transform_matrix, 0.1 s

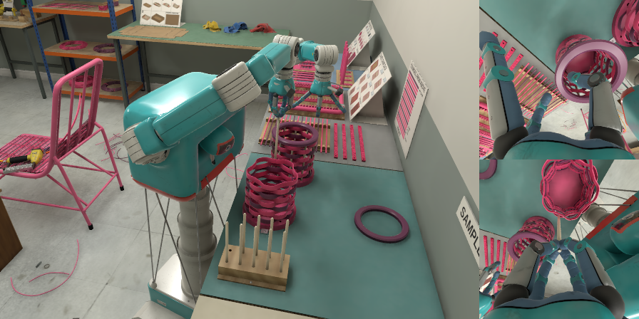R 288 105 358, -1 0 -100, -100 10 1, 1, tips 0 -7 123, 7 0 123, 0 8 123, -8 0 122. L 352 348 282, 1 -1 -100, 28 -96 1, 39, tips 0 26 123, 95 0 110, 0 -26 123, -95 0 109. Base. Camera 679 -919 880, -39 74 -54, 88 47 2
right matrix: -0.096 -0.995 -0.014 0.288 -0.995 0.096 0.001 0.105 0.000 0.014 -1.000 0.358; gripper: 0.001; thumb: 0.000 -0.007 0.123; index: 0.007 0.000 0.123; middle: 0.000 0.008 0.123; ring: -0.008 0.000 0.122
left matrix: 0.960 0.278 0.007 0.352 0.278 -0.961 -0.005 0.348 0.006 0.007 -1.000 0.282; gripper: 0.039; thumb: 0.000 0.026 0.123; index: 0.095 0.000 0.110; middle: 0.000 -0.026 0.123; ring: -0.095 0.000 0.109
base: 0.000 0.000 0.000

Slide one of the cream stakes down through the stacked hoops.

right matrix: -0.097 -0.995 -0.014 0.289 -0.995 0.097 0.001 0.105 0.000 0.014 -1.000 0.345; gripper: 0.000; thumb: 0.000 0.016 0.107; index: -0.021 0.000 0.100; middle: 0.000 -0.024 0.098; ring: 0.021 0.000 0.099
left matrix: 0.961 0.278 0.007 0.352 0.278 -0.961 -0.005 0.348 0.005 0.007 -1.000 0.282; gripper: 0.040; thumb: 0.000 0.027 0.124; index: 0.097 0.000 0.108; ring: -0.097 0.000 0.107
